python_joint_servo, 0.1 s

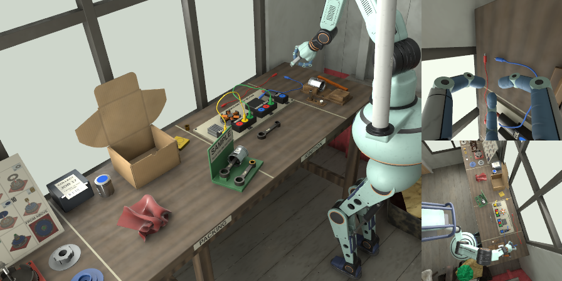R joints 22 29 127 -31 -26 -137, 515 -162 115, 68 -6 -73, -62 48 -61, 26, tips 0 -21 133, 18 11 133, -18 11 133. Torso joints 300. Base. Camera -496 1326 947, 62 -53 -58, -70 -70 -11
arm.servo_j([0.387, 0.507, 2.209, -0.545, -0.461, -2.396])
arm.gripper.move(0.026)
arm.move_thumb(0.000, -0.021, 0.133)
arm.move_index(0.018, 0.011, 0.133)
arm.move_middle(-0.018, 0.011, 0.133)
torso.move(0.300)
base.move(0.000, 0.000, 0.000)

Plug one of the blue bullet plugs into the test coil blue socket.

arm.servo_j([0.403, 0.564, 2.114, -0.709, -0.367, -2.563])
